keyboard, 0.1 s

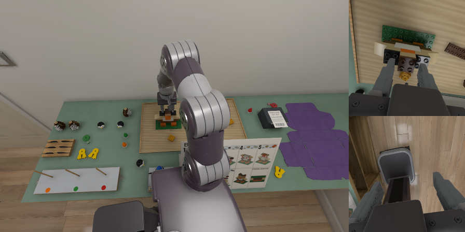R 388 628 -178, 0 100 0, 16 0 -99, 94. L -36 713 508, 0 100 1, 100 0 5, 44. Base. Head 81 57. Camera 867, 0 84 55, 100 0 0

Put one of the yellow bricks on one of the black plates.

L> d13 r5 q1 z4
